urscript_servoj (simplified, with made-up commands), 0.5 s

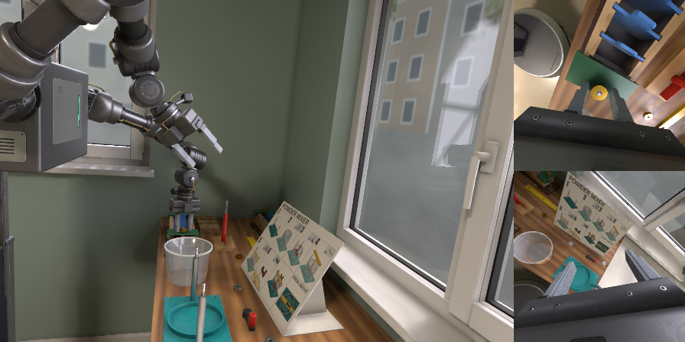R joints 133 24 -122 140 -59 -28 -38, 511 -157 463, 69 16 -70, 65 -58 50, 90. L joints 71 39 -99 101 -72 -18 80, 463 277 110, 1 -1 -100, 94 35 0, 39. Torso joints 870. Base. Camera 488 -1034 580, 18 97 -16, 98 -17 10
right: servoj([2.3194, 0.4266, -2.1214, 2.4372, -1.0272, -0.4876, -0.6579])
right: rq_move(47)
left: servoj([1.2404, 0.6866, -1.7207, 1.7541, -1.2500, -0.3169, 1.3894])
left: rq_move(165)
set_torso([0.870])
set_base([0.000, 0.000, 0.0000])

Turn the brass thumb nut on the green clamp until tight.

left: servoj([1.2417, 0.6830, -1.7197, 1.7529, -1.2555, -0.3171, 2.0826])
set_base([0.000, 0.000, 0.0002])
